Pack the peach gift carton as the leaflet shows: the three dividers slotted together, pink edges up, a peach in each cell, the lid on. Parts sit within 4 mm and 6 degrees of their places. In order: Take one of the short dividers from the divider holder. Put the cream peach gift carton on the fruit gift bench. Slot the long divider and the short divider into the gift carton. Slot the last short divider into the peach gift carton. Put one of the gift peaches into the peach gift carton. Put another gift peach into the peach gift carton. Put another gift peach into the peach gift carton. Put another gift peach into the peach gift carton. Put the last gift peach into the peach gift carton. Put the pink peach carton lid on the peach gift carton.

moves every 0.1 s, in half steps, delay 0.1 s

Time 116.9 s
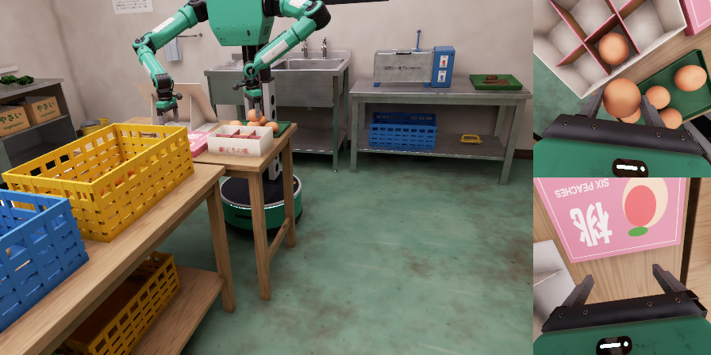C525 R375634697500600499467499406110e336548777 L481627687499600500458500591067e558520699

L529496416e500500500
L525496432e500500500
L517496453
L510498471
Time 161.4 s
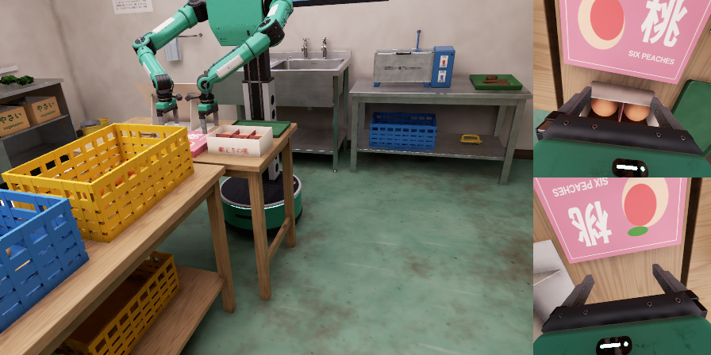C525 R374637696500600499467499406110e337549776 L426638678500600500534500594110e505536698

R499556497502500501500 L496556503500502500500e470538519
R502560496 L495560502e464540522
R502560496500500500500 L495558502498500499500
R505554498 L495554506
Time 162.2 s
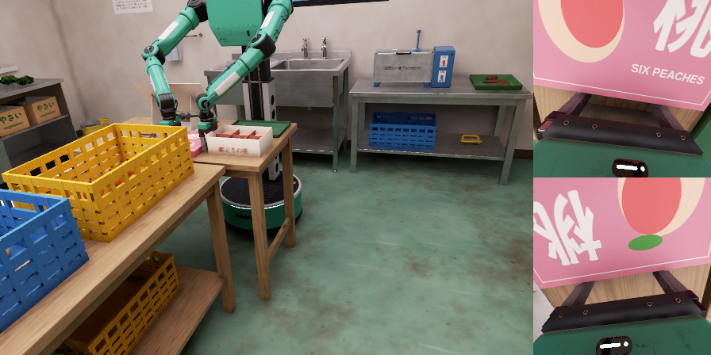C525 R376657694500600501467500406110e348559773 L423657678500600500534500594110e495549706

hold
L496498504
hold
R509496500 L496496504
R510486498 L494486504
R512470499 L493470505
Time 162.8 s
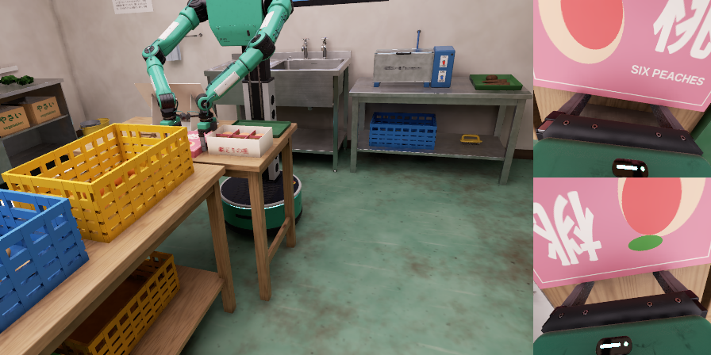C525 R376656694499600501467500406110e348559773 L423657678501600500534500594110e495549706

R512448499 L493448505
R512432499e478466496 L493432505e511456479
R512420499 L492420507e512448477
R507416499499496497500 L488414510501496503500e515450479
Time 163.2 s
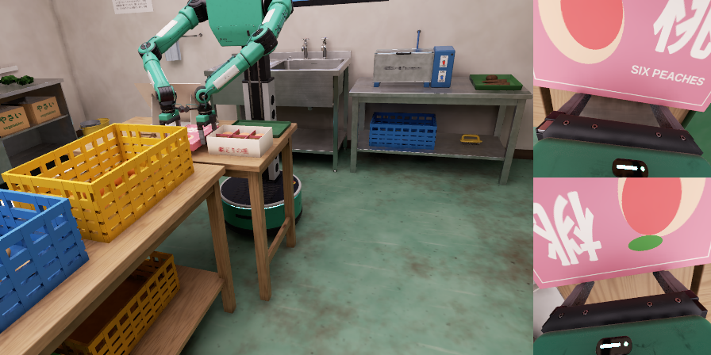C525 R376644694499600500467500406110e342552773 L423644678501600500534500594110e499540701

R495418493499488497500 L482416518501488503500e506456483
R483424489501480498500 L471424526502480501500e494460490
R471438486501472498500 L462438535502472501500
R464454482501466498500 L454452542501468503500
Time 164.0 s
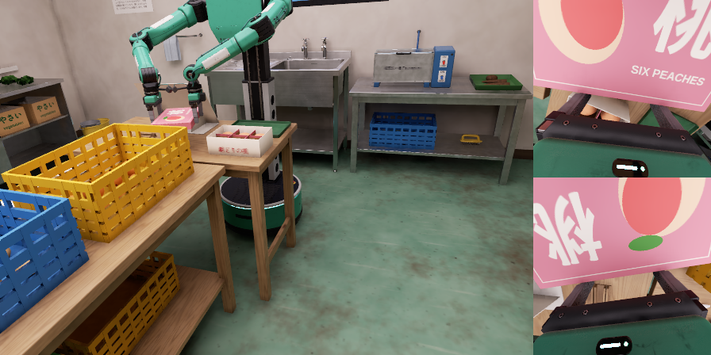C525 R360624688499600500504500400110e335540774 L410624691501600500498500600110e495529699

R489486490501478498500 L467482526499478502500e464492509
R495488493501482498500 L472484520499482502500e471492508
R502490496500488500500 L478488513499488502500
R507492499500492500500 L485490508499492502500
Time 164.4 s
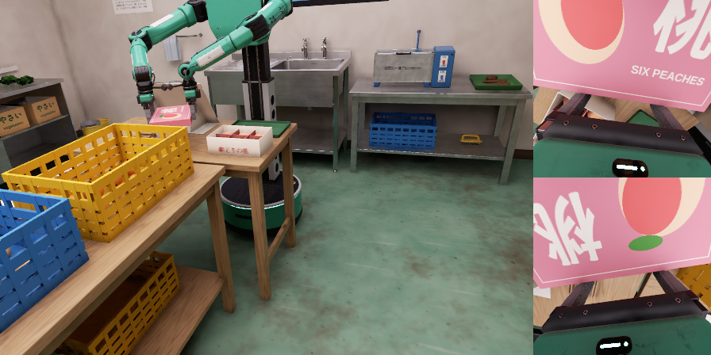C525 R356622686499600500516500401110e334539773 L405622695501600500485500599110e490528700

R511494501
L493492501
hold
hold
B500499505
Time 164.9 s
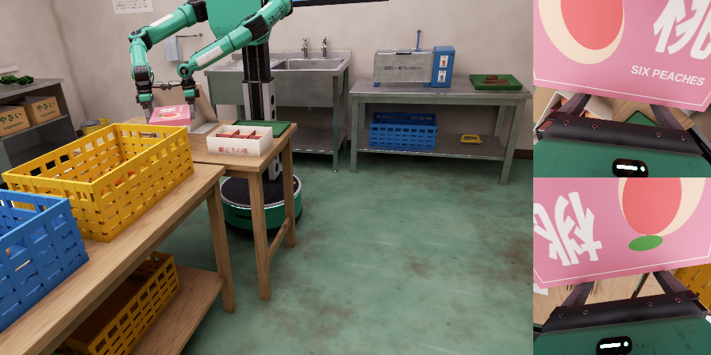C525 R355621686499600500518500402110e334538773 L405622696501600500484500599110e489528700

B500496518
B499492536
B498489551
B498488558
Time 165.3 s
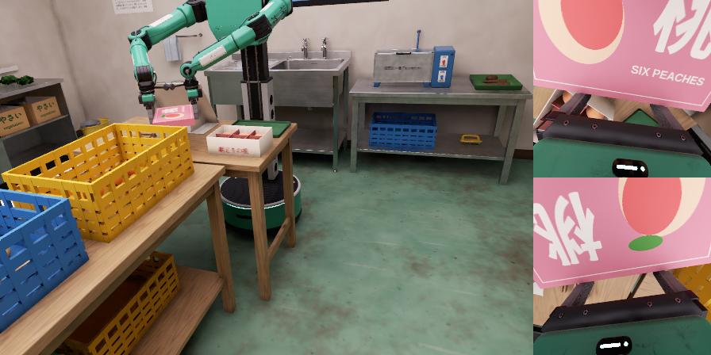C525 R364622678499600500525500403110e338538761 L413622692501600500476500597110e499528704

B499488556
L496494500 B499490547
B499494531
B500498515
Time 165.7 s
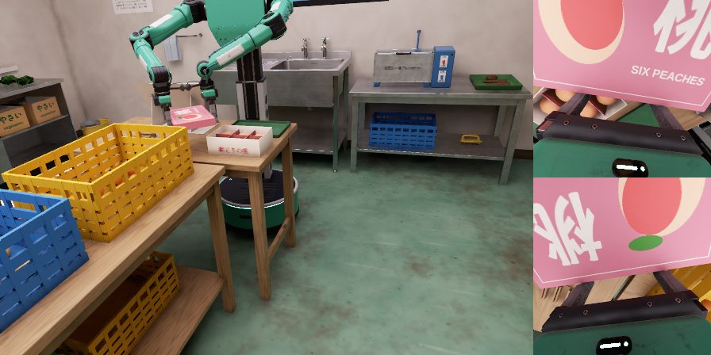C525 R385621666499600500539500408110e345538746 L430622687501600500462500592110e513528711

B499497516
B497494531
B496491547
B496489556
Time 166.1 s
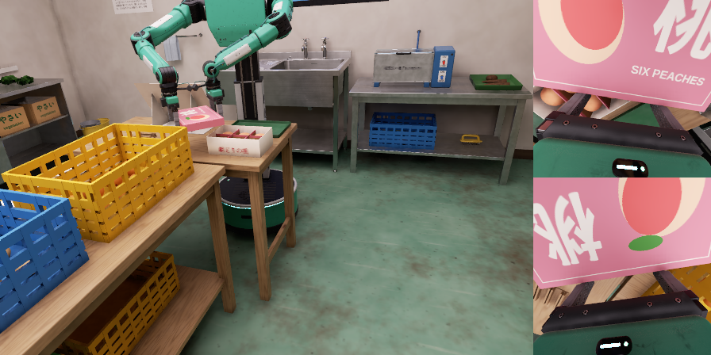C525 R395622661499600500546500411110e351538737 L439622686501600500455500589110e521528717

B496488558
B497490551
B498493536
B498497518
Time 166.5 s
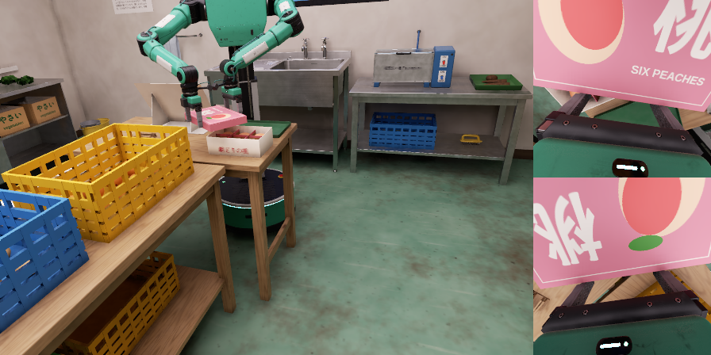C525 R419621655499600499559500420110e362538723 L459622686500600501442500581110e533528728

B498498513
B497496525
B495493543
B494491554
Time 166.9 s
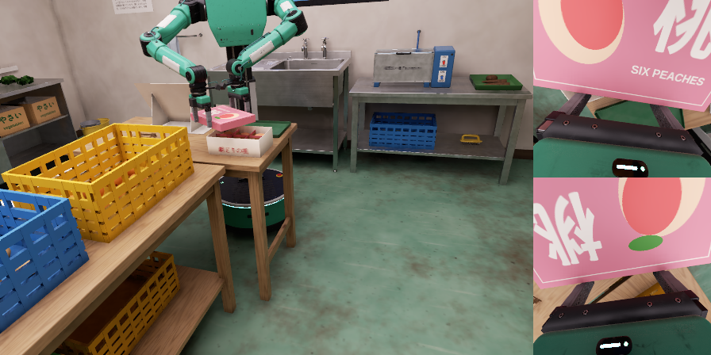C525 R429622653499600499565500424110e369538717 L467622687501600501436500577110e539528735

B493490557
B494491553
B495493541
B497496523
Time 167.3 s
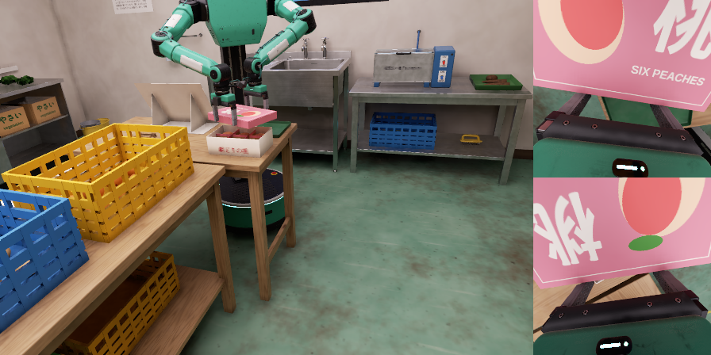C525 R455621653499600499576500435110e384538706 L487622692500600501425500566110e550528751

hold
hold
hold
hold
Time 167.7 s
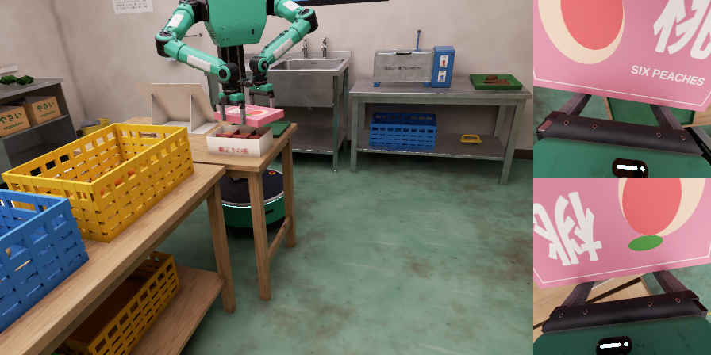C525 R458622653499600499578500437110e386538706 L489622693500600501423500564110e550528752

L495494497
R505500507503494499500 L486498497497494501500
R503508499503488499500 L475504496497488501500
R498516490501482498500 L461510494500482500500
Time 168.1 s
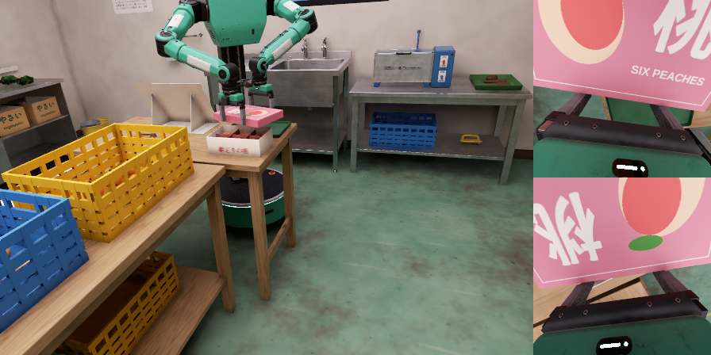C525 R458622652500600500580500440110e386539706 L487623693500600500421500561110e549529752

R494520486500476500500 L448516492500476500500
R493522483502472501500 L440520490497472501500
R493522483503472499500 L440520490497472501500
R496520489503476499500 L449516490497476501500
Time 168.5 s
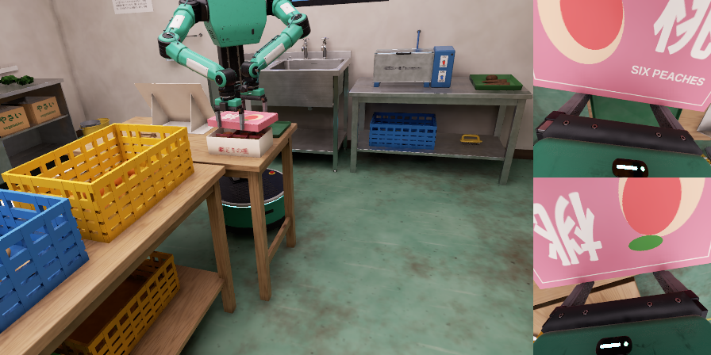C525 R455628646500600500590500456110e389541706 L475628692500600501411499545110e538535750

R498514495502480501500 L460512491497480501500e448514492
R500510500502486501500 L472506493498486499500
R503506504502492501500 L484502492496492498500
L492500494
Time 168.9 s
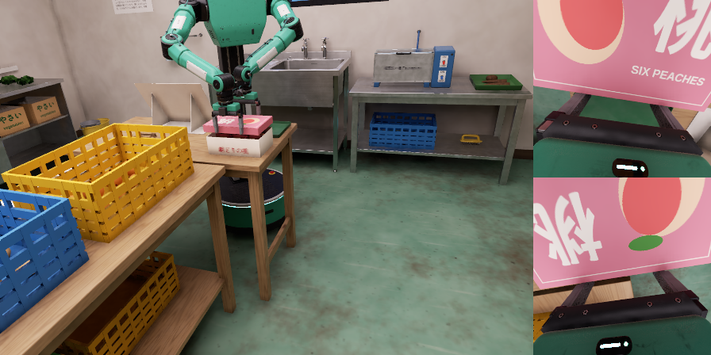C525 R453630643500600499594500466110e392542706 L469631692500600501406499535110e531536750

R505498512502498501500
hold
L500494496498500499500
hold
R507498513
L500494496
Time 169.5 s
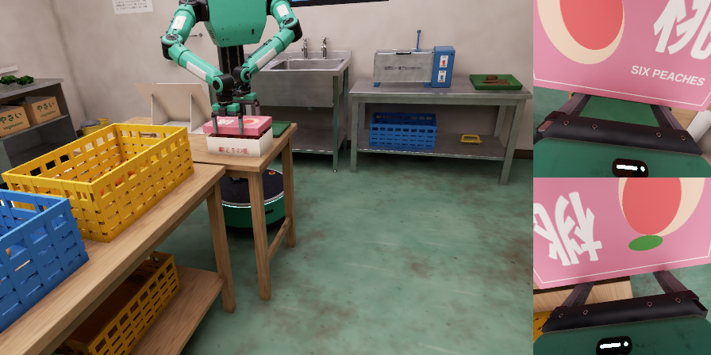C525 R453631643500600499594500467110e392542706 L469631691500600501406499534110e530537750

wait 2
R509496513498500499500 L502498496492500498500
R511494514492500498500 L503504499488500496500
R510494516492500498500 L503506499488500496500
R510496516495500497500 L501504498490500497500
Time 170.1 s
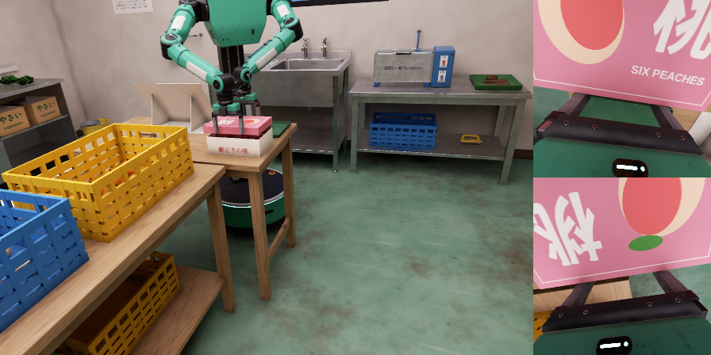C525 R454630643501600495594497467110e389542706 L469633692501600497406502534110e532537750

R509504513498500499500 L502506496
R507510513 L503508495
R508512511 L501506494
R507510508 L502504492
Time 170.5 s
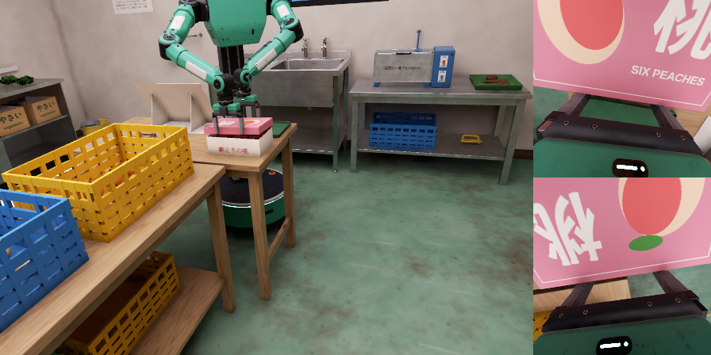C525 R454631643502600492594496467110e389543707 L470635692502600494406503534110e531538750

R507506508 L500502491
R507504508 L500500491
R507506508 L500502491
R507512508506500501500 L500506491502500501500
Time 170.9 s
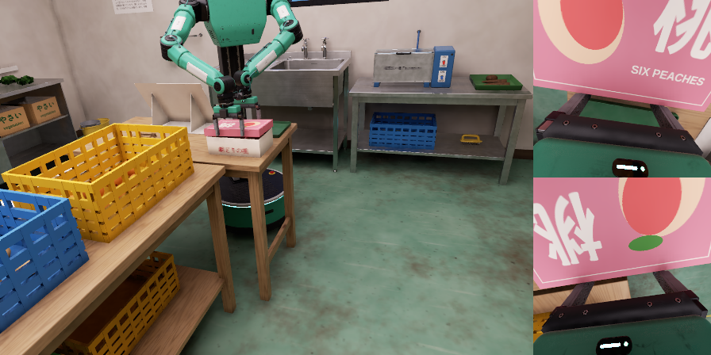C525 R454633643502600493594496467110e391544707 L470636691501600494406503534110e530539751

R505518507508500502500 L499506493506500501500
R505520507510500503500 L498506495506500501500
R505524512508500502500 L497512496504500502500
R504526513506500501500 L498518499504500502500
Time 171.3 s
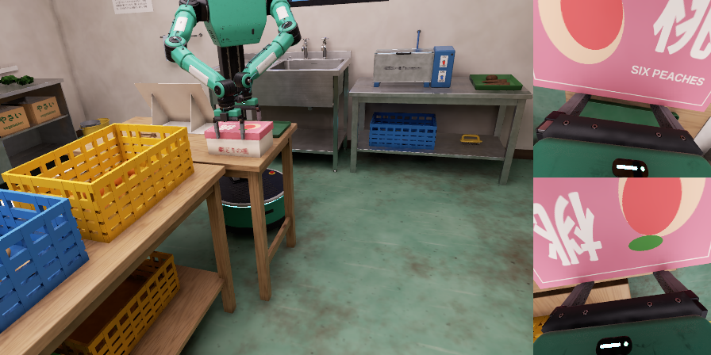C525 R455638642500600498594499467110e397546708 L470639691500600499406501534110e528542751

R506526514 L500520500
R507520513 L501518498
R507510513502498501500 L501508498
R507502513
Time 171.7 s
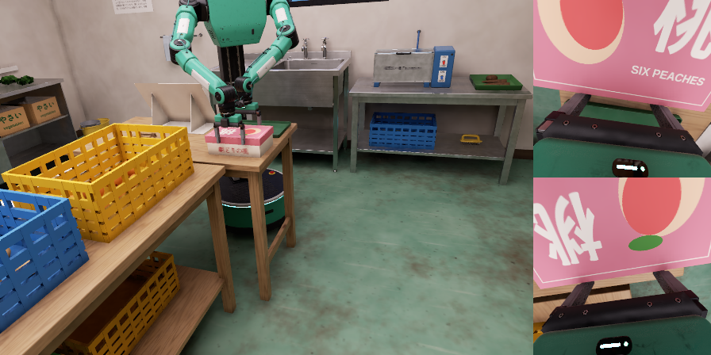C525 R454643642500600499594500467110e400549709 L470643691500600501406500534110e526545752

hold
hold
R502498501 L504496509
R498490490 L508488520
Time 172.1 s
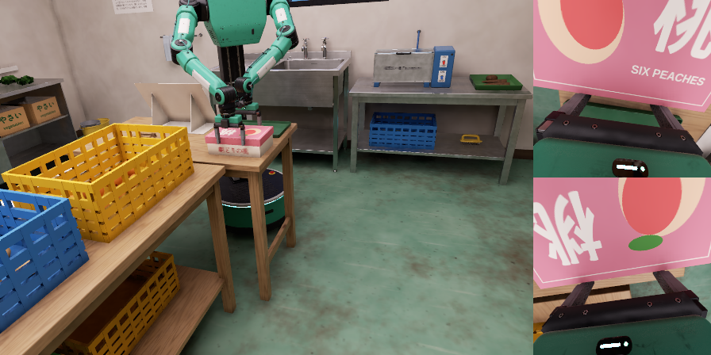C525 R454643642500600500594500467110e401549709 L470643691500600500406500534110e527545752

R496460485 L507462521e530470493
R497432492 L506434514e531452487
R497424496 L502424510
R496432500 L503432508
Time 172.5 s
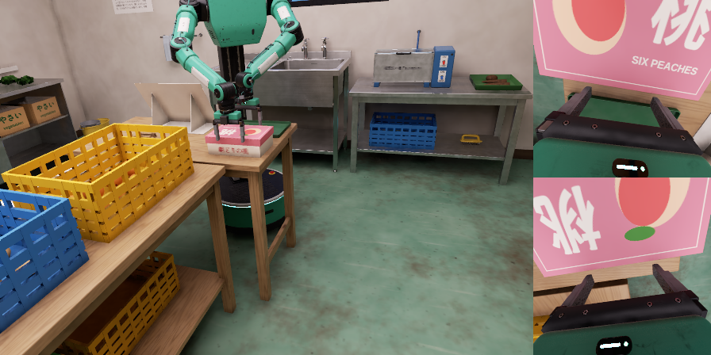C525 R454634640500600500595500468110e397543707 L471634694500600500406500534110e534536750

R498448499 L502450505
R500468500 L503468504
R503484504
L502494505
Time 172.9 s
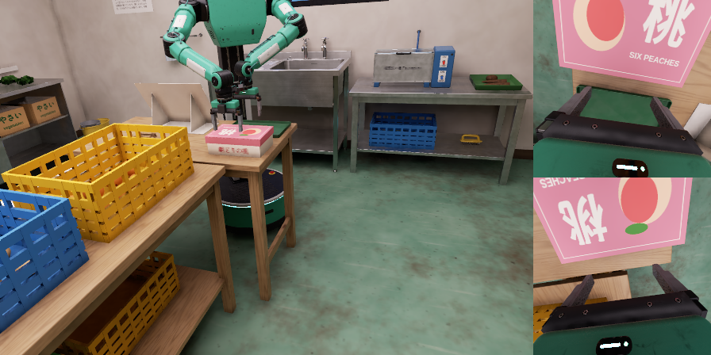C525 R453625639500600500595500468110e394540705 L471625695500600500406500534110e537532750

L500498504
hold
hold
R501498503
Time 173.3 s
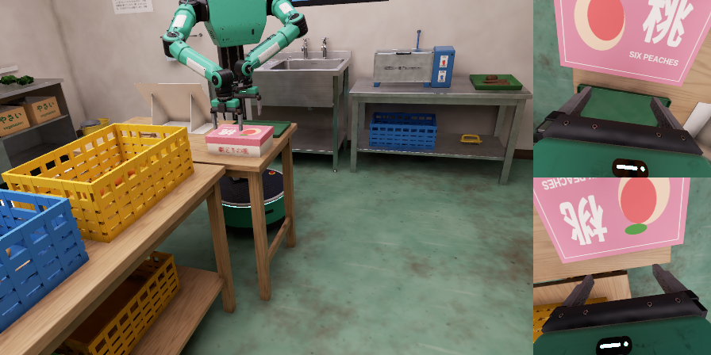C525 R454625639500600500595500468110e394540705 L471625695500600500406500534110e537532750

hold
hold
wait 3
R502496505 L503498504
hold
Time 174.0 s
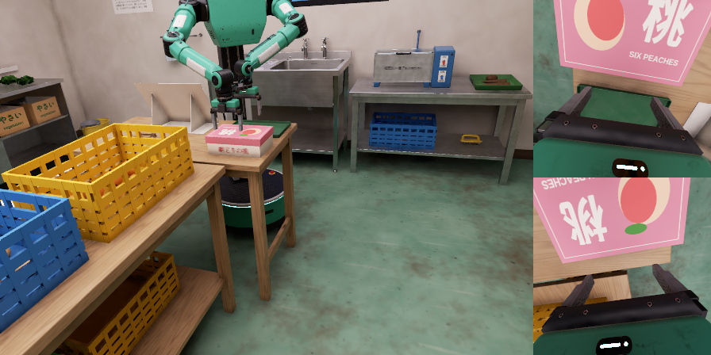C525 R454625639500600500595500468110e394540705 L471625695500600500406500534110e537532750

hold
hold
hold
hold
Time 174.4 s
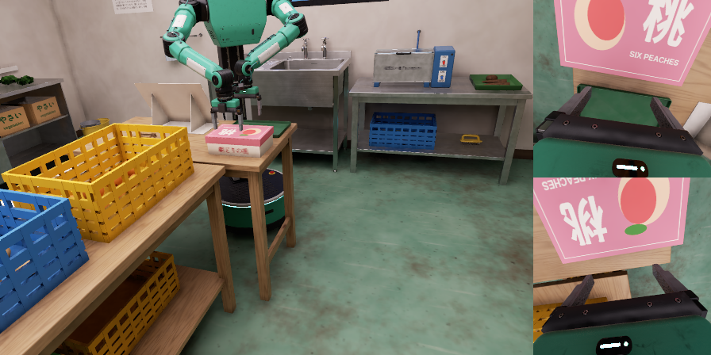C525 R454625639500600500595500468110e394540705 L471625695500600500406500534110e537532750

hold
hold
hold
hold
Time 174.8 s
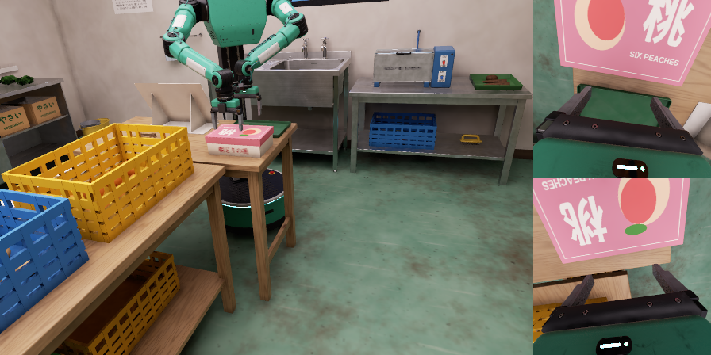C525 R454625639500600500595500468110e394540705 L471625695500600500406500534110e537532750

done
